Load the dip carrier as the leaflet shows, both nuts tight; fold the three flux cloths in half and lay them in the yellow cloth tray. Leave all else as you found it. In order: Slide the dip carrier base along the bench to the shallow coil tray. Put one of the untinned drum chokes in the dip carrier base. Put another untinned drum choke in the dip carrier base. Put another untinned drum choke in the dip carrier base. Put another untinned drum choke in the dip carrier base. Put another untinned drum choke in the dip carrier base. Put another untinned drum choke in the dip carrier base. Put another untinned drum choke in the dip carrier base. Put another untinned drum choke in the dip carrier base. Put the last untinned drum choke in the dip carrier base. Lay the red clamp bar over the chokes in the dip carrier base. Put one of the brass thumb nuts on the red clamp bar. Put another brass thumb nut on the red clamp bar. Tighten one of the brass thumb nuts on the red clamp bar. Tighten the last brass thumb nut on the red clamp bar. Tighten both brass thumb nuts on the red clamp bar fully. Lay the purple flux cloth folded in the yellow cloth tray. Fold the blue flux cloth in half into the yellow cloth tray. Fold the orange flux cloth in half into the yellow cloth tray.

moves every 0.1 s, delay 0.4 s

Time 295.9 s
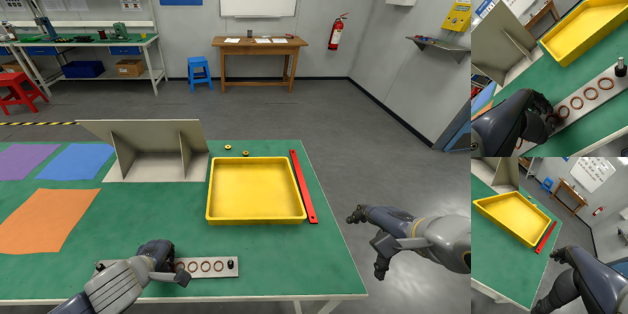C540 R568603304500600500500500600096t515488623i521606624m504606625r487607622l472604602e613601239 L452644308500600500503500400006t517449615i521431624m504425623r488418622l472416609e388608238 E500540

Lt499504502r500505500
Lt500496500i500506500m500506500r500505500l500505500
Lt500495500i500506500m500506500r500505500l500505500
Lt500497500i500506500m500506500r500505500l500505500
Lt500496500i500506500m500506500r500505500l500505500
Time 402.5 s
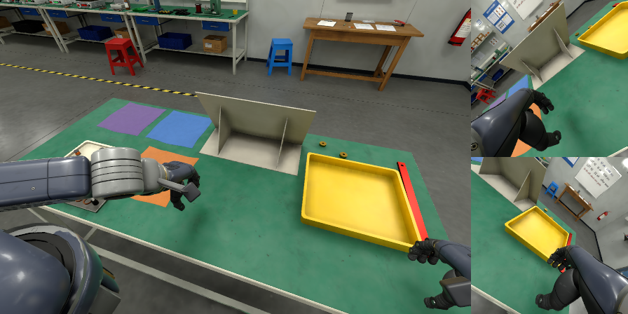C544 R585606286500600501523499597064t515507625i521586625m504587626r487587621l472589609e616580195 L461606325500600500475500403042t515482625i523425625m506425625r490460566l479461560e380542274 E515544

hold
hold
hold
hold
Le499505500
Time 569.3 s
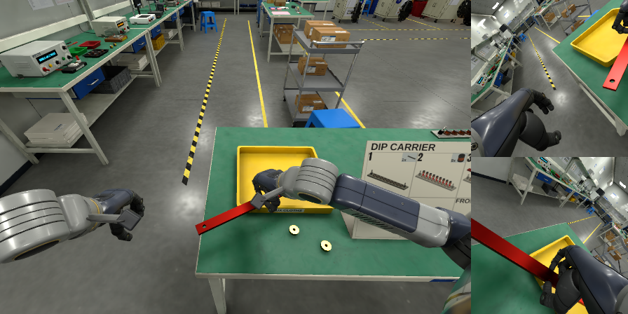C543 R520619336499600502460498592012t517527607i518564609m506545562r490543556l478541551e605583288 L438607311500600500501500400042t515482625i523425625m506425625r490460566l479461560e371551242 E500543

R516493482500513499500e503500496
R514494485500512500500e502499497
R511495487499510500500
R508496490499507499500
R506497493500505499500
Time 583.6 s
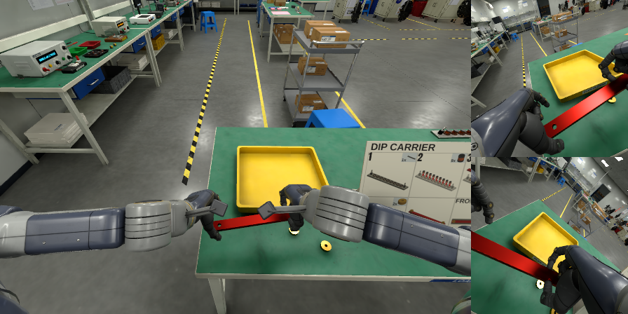C543 R533615321500600501500499600011t516528607i524563609m506545562r490543556l478541551e609584283 L487617320537593500500500400047t515496625i515410626m506457574r491460566l479461559e390573290 E500543

L499499501t500496500i500504500
Lt500496500i500504500
L500499500i500504500
L500499500t500497500i500505500
Rt505513492 L500499501t500497500i500505500
Lt500497500i500505500
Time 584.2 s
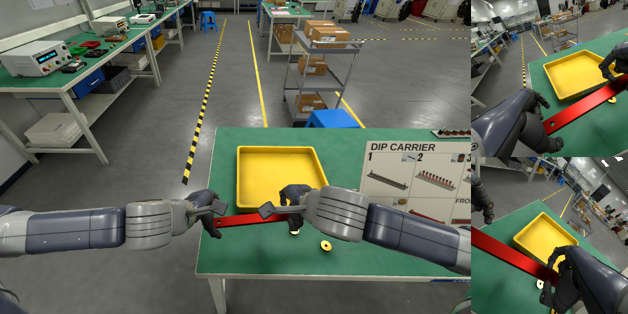C543 R533615321500600501500499600011t518528607i524563609m506545562r490543556l478541551e608584283 L487617320537593500500500400042t515492625i515414626m506457574r491460566l479461559e390573290 E500543

L500499500t500497500i500505500
L500499500t500496500i500505500
Lt500496500i500505500
Lt500496500i500506500
Lt500496500i500506500
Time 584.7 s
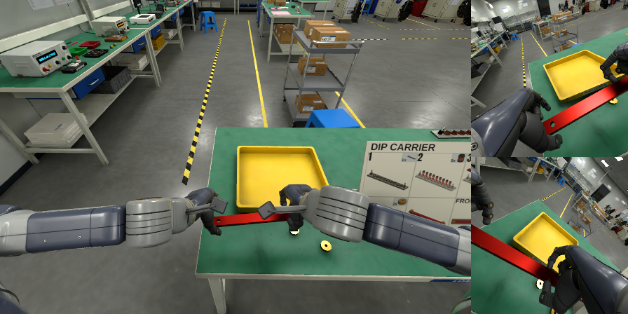C543 R533615321500600501500499600011t518528607i524564609m506545562r490543556l478541551e608584283 L487617321537593500500500400033t515488625i515421626m506457574r491460566l479461559e390572290 E500543

Lt500495500i500506500
Rt505513493i497482489 Lt500495500i500506500
Lt500495500i500506500
Lt500495500i500506500
Lt500495500i501506500
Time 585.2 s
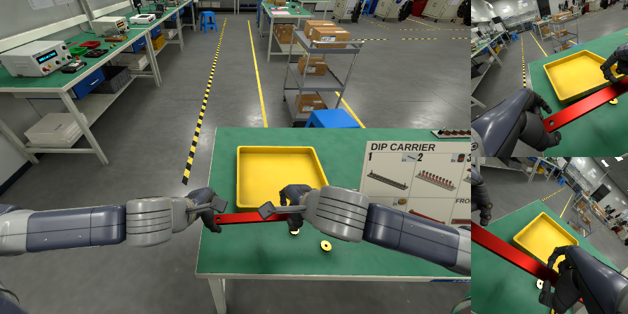C543 R533615321500600501500499600011t519528607i524564609m506545562r490543556l478541551e608584283 L487616321537593500500500400024t515482625i515430626m506457574r491460566l479461559e390572290 E500543

Lt500495500i501506500
Lt500495500i501506500
Lt500494500i501506500
Lt500494500i501506500
Lt500496499i500505498
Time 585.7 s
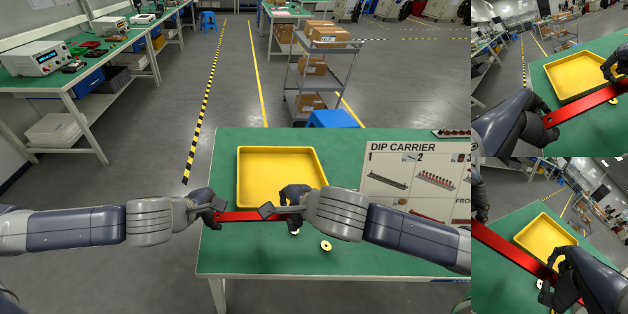C543 R533615321500600501500499600012t520528608i524564610m506545562r490543556l478541551e608584283 L487616321537593500500500400012t515475625i515438626m506457574r491460566l479461559e390572290 E500543

Lt501492497i501510496m500500498r499499498l500500499
Lt501486496i502514494m500500497r500500497l500500497
Lt501486496m500500497r500500497l501500497
Lt501486496m500500497r500500497
Lm500500497r500500497l501499498
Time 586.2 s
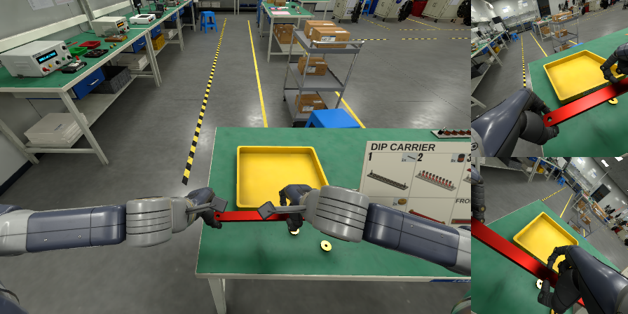C543 R533615321500600501500499600012t521527608i524564610m506545562r490543556l478541551e608584283 L487616321537593500500500400007t515471625i516443627m506457574r491460566l479461559e390572290 E500543

Lm500500497r500500497l500500498
R500500498 L500501499500501500500
R500502497500501501500 L500503497t501489497m500500497r500500497l500500498
R500505495 L499505495e500499499
R500508494500500501500i497481488 L499507494500500501500
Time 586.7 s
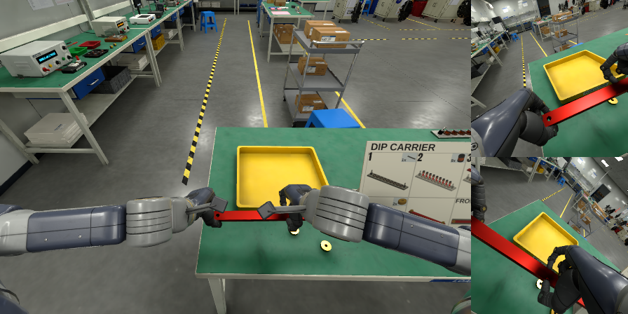C543 R533615321500600501500499600012t521527608i524564610m506545562r490543556l478541551e608584283 L487617321537593500500500400002t515468624i516447625m506456569r490460562l479460556e390572290 E500543

R500511492500500501500 L499510493m500500497r500499498l500499498
R500513491500500502500 L500512491500500501500
R499515490i501484490 L499513490500500502500
R499516490501501502500i501485491e503507488 L499514489500501502500t501488497m500499499r499498499l500499499
R499518489500502502500e503506489 L499516489500501502500
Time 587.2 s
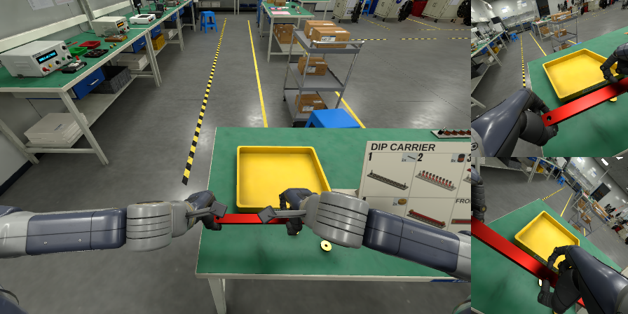C543 R533617320499600501501499600012t521527608i523563610m506545562r490543556l478541551e609586281 L487619320536593500500500400002t515468624i517447625m506456566r491460558l479460553e389572290 E500543

R500518488500502502500 L500517489500501502500
R500519488 L500516488500501502500
R499519488500501502500 L499516488500500502500
R498518488500501502500 L499516488500500502500e503508500
R499517489500501502500 L499516489e503506500
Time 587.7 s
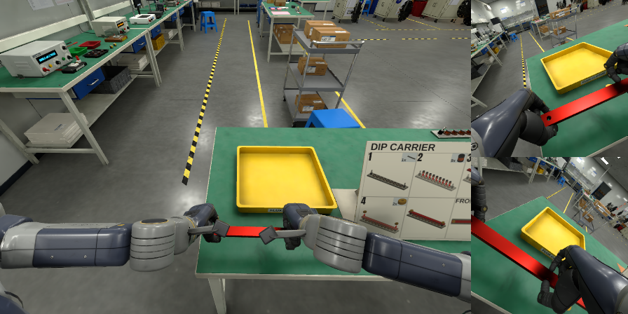C543 R533627314496600501501499600012t521527608i517563609m506545562r490543556l478541551e611590274 L486627315533594500499500400002t515468624i516446625m507455563r490458556l478458551e390577289 E500543

R499516492 L500515492500501501500e502507499
R500515496 L500514496e501507497
R500513499t501514492 L500514499e501506497
R500511500 L500513499e501505498
R500509499 L500510499
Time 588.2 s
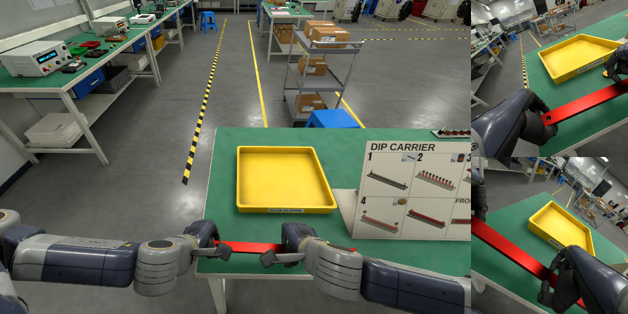C543 R532637308493600501502499600012t521527608i517563609m506545562r490543556l478541551e613593266 L486636309530595500498500400002t515468624i516446625m507455563r490458556l478458551e392582288 E500543

R499508499 L500508499
R499506499 L500507499
R500504499 L500505499
R500503499500501500500 L500503499
hold
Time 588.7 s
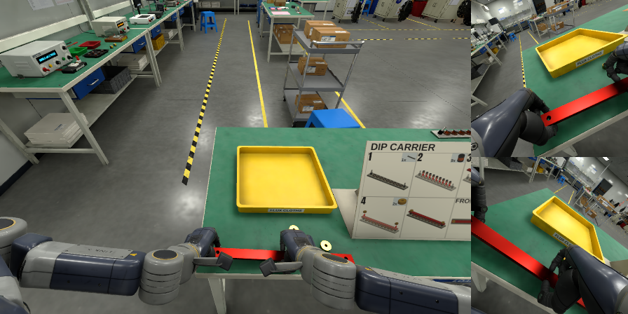C543 R532645308492600501502499600012t521527608i517563609m506545562r490543556l478541551e613595264 L486643309530595499497500400002t515468624i516446625m507455563r490458556l478458551e392586287 E500543

hold
Lt502490497i502510496r500499500
Rt500514492 Lt501495499i501504499
Lt500501500i500499500r500501500
Lt500502500i500499500r500501500
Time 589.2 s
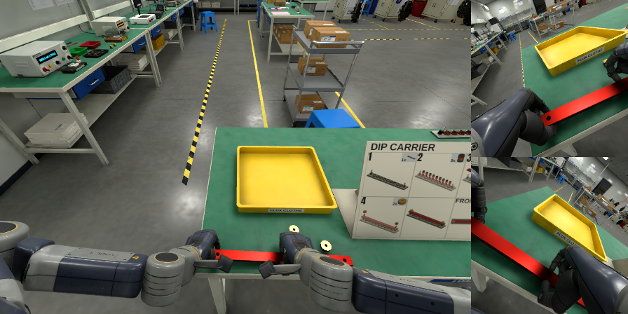C543 R532647308492600501502499600012t521527608i517563609m506545562r490543556l478541551e613595263 L486646309530595499498500400002t515468624i517446625m507455563r490457556l478458551e392587286 E500543

Lt500503500i499498500
Lt500503500i499497500
Lt500510500i499487500m500500502r500501502l500501501
Lt500517500i499476499m500500504r500501506l501502505
Rt498514492i503484491 Lt500521500i499472499m500501504r500501506l500501504
Lt500513500i500483500m500502508l500501503
Li500494500m500501507r500500502l501502503
Lr500500502
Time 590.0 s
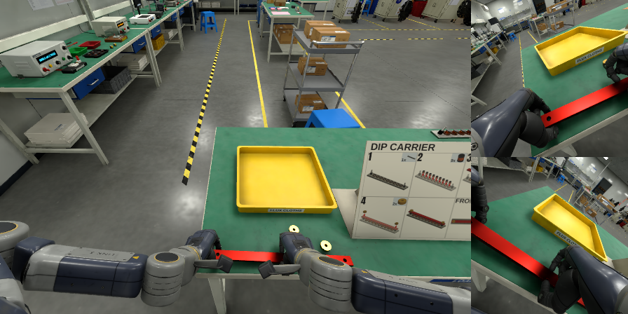C543 R532648308492600501502499600012t521527608i517563609m506545562r490543556l478541551e613596263 L486646309530595499497500400012t515474624i516439625m507455563r490459556l478458551e392587286 E500543

Lm500499502r500500502l501501503
Lr500500502
Lm500500501r500500502
Ll500499501
hold
